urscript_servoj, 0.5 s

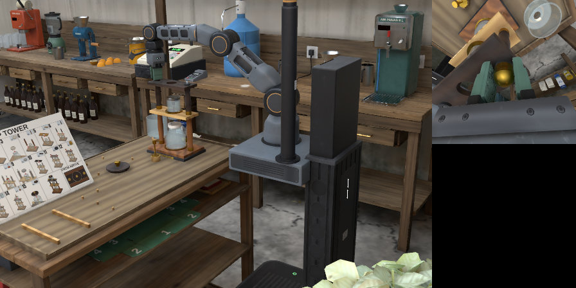R joints -8 43 48 0 89 128, 633 76 346, 0 0 -100, 86 -51 0, 27. Torso joints 575. Base. Camera -889 1695 833, 56 -75 -34, -81 -59 -4
servoj([-0.1315, 0.7486, 0.8397, 0.0019, 1.5479, 2.2398])
rq_move(182)
set_torso([0.575])
set_base([0.000, 0.000, 0.0000])

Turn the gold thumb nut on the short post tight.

servoj([-0.1320, 0.7426, 0.8504, 0.0000, 1.5432, 2.6841])
rq_move(255)
set_base([0.000, 0.000, -0.0003])
